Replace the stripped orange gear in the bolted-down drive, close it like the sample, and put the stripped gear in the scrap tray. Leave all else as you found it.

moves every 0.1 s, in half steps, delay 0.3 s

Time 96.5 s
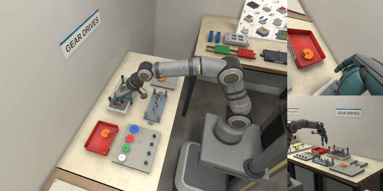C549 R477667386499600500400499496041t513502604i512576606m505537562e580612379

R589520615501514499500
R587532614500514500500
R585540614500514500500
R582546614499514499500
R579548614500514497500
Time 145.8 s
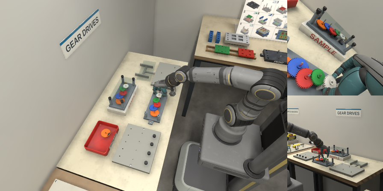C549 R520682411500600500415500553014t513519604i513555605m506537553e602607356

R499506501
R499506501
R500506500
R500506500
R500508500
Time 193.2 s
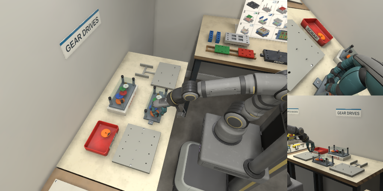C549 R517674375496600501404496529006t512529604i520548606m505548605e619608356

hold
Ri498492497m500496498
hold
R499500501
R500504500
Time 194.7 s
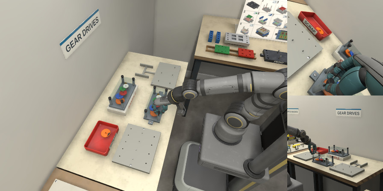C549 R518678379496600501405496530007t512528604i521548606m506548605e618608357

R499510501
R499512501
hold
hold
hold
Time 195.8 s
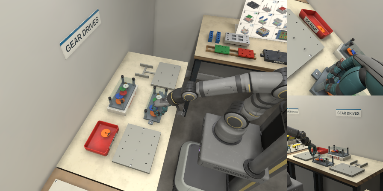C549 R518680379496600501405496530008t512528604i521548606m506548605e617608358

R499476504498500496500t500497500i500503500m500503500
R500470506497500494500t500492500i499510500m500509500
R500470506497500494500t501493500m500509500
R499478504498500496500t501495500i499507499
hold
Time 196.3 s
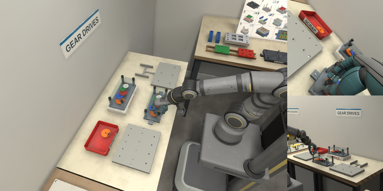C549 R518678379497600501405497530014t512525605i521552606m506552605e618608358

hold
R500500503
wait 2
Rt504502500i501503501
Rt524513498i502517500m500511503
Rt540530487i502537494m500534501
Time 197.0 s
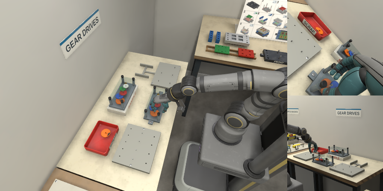C549 R518675380500600500404500530029t513519605i520560605m506560605e618608358

Rt540546473i502553479m499551493
Rt519553463i501543478m498553482
Rt497544467i500524484m498534483
Rt488528479i500508493
Rt494510492i499498502m499503497
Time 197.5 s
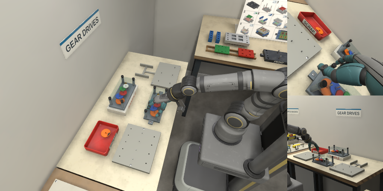C549 R518675380500600500405500530038t556551590i522604596m505599605e618608358

Rt496496503i494480515m499482510
Rt494482511i491454523m499443512
Rt484470511i494436516m501420485
Rt475462502i498443505m502434463
Rt476468495i500464498m502466461
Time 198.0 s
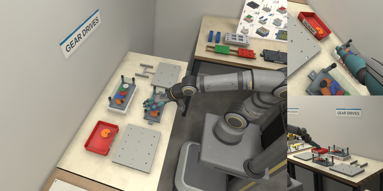C549 R518675380500600500405500530014t550583566i519606595m503613598e618608358

Rt482478494
Rt492490497m501498492
Rt495495499
R499506501t498499499i500497499m500500498
R499516501499500499500t499499499
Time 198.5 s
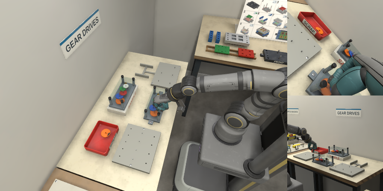C549 R518675380500600500404500530000t521540569i514544606m505537565e618608358

R499524501t499499499
R499528501
R500526500
R500522500
R501528501
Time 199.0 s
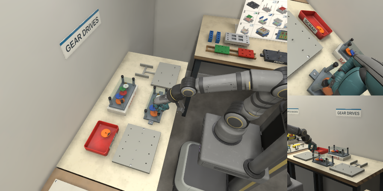C549 R518677380500600500405500530000t518538568i514540605m505536562e617607358

R503532500
R503532500i500502501
hold
Ri499504502
Ri499505502
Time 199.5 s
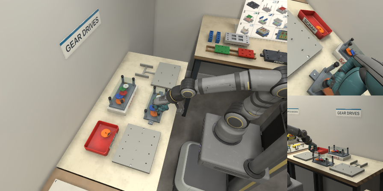C549 R517678380498600500405498530000t518537568i515537603m505536562e616607359

hold
Ri499508503
hold
R507520498i499507502
R507508498
R504496498i499507502
R500484500i499506502
R483474506i499506502
R463468512
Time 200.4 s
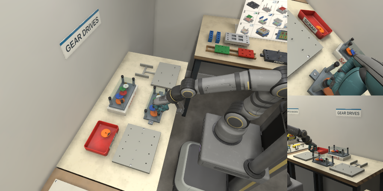C549 R518678380499600499405499530000t518537568i515537604m505536562e616607359

R438476521i500499500
R423490526
R424506524
R438516521
R461520512
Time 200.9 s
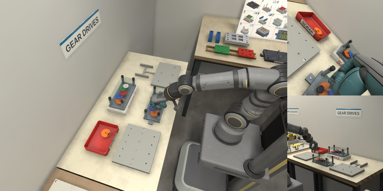C549 R514674381500600500404500530000t518537568i514543606m505536562e613607361

R480520509
R493522502
R499524501
R500524500
R501526501
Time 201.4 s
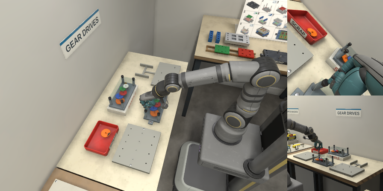C549 R503677385501600500404501530000t518537568i514541605m505536562e602606369

R503528500
R503532500
hold
Ri499504501
hold
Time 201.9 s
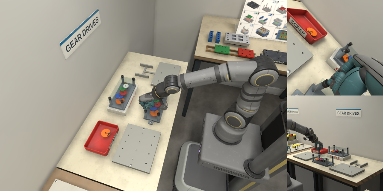C549 R502678385499600500405499530000t518537568i515538604m505536562e601606370

hold
hold
R508520497i499505502
R508508497i499506502
R508496497
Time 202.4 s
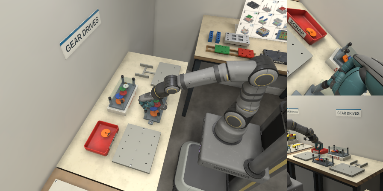C549 R501678385498600500405498530000t518537568i515537603m505536562e601606371

R507486501i499505502
R507480515
R509474534i500499500
R517478558
R524484579
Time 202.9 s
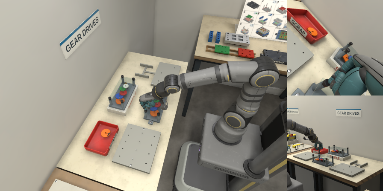C549 R502678385500600499405500530000t518537568i514543605m505536562e602606370

R530490596
R534494610i500499500
R535498617
R535500617
R532506608
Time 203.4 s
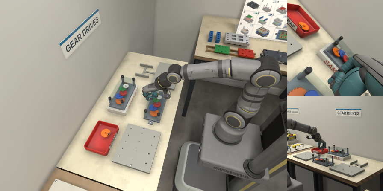C549 R507674398500600499404500530000t518537568i514541605m505536562e604606369

R530508596
R524514576
R517516558
R509518534
R505520518
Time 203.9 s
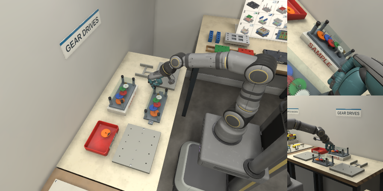C549 R513674419500600499404500530000t518537568i514540605m505536562e602606373

R502520507
R500522503
R500522500
R500526500
R501530499
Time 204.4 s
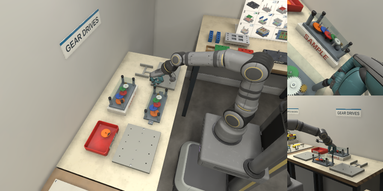C549 R515678425500600500404500530000t518537568i514540605m505536562e601606376

R501532499i500502501
hold
R504532498
Ri499504501
Ri499505502
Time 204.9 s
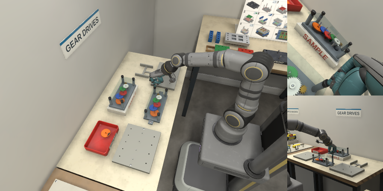C549 R514678425498600500405498530000t518537567i515537604m505536562e600606377

hold
Ri499506502
R504528498
R504516498i499507502
R504504498
R504492498
R511482497i498508502
R524472492i498508502
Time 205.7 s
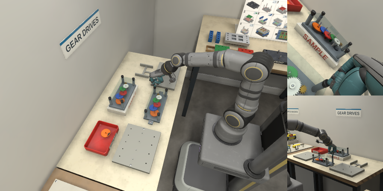C549 R515678425499600500405499530000t518537568i515539604m505536562e600606377

R548472485i500501500
R570482479i501494499
R577498477e545500438
R569510480e537502447
R548520485
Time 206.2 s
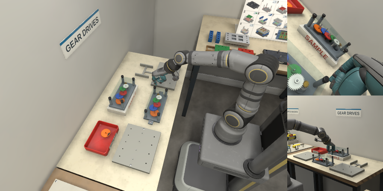C549 R519674423500600500405500530000t518537568i513546606m505536562e603606373

R527522492
R511522497
R503524500
R500524500
R500524500
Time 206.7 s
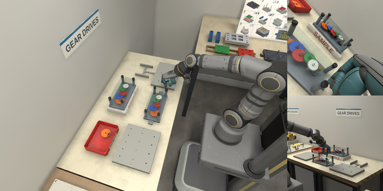C549 R531677420500600500404500530000t518537568i514541605m505536562e610606364

R500528500
R500532500
hold
R503532500
R504532498
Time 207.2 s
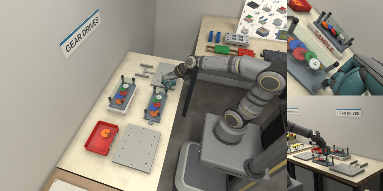C549 R530678420499600500405499530000t518537568i515539604m505536562e610606365

hold
Ri499504501
hold
R504530498i499506502
R504520498
R504504498
R504482498i499506502
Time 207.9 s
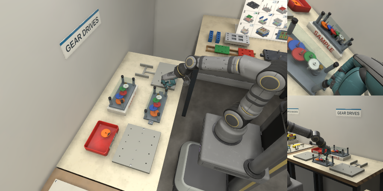C549 R530678420498600500405498530000t518537568i515538603m505536562e610606365

R504458498
R510434496
R518420487i500498499
R529414481
R533408477i500497499
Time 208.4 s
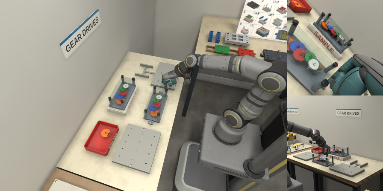C549 R531675420500600499405500530000t518537568i514543606m505536562e611606364

R535414478i500498500
R531422480i500499500
R525440485
R520454488
R511472494
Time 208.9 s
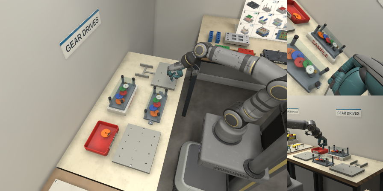C549 R537658416500600500404500530000t518537568i514541605m505536562e617608356

hold
hold
hold
hold
hold
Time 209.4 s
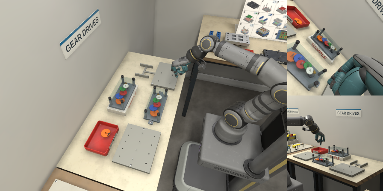C549 R540650414500600500404500530000t518537568i514540605m505536562e619609352

hold
R496502502
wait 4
Rt500500502i500503501m500500501
Rt499498515i499515504m500501510
Rt497484532i500532503m499511528
Rt496465535i502542500m498537540
Rt496456522i504537496m499549532
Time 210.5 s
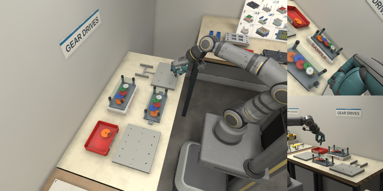C549 R540650414500600500404500530000t518537569i514541605m505536563e619609352

Rm500542516
Rt499480498m500525502
hold
hold
hold
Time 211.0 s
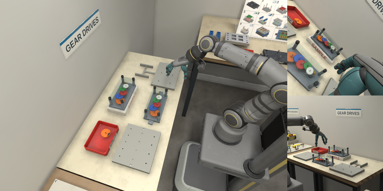C549 R540650414500600500404500530076t513495604i517584606m504583606e619609352

hold
hold
hold
hold
hold
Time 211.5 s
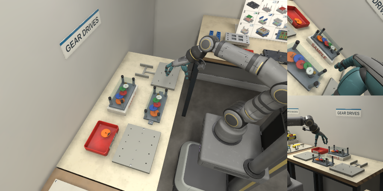C549 R540650414500600500404500530081t513489603i518585605m503589605e619609352

hold
hold
hold
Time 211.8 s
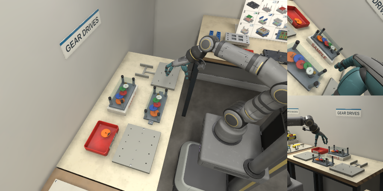C549 R540650414500600500404500530081t513489603i518586605m503589605e619609352

hold
hold
hold
hold
hold
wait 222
done
